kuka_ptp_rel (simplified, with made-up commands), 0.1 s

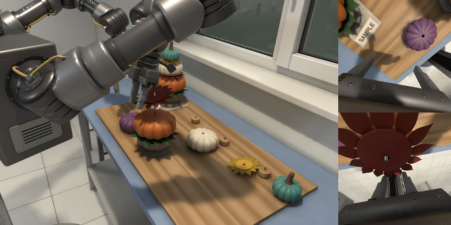R joints 128 35 -112 131 -63 41 22, 344 -201 221, -31 7 -95, -24 -97 0, 40. L joints 118 5 -119 99 -59 23 -74, 506 56 144, 0 -1 -100, -98 -22 0, 110. Torso joints 630. Base. Camera -135 -777 583, 65 59 -47, 68 -74 2

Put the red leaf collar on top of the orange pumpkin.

R: PTP_REL {A1 -0.92, A2 -0.08, A3 -0.30, A4 0.10, A5 0.12, A6 -1.13, A7 -0.09}
R: GRIP(38.7)
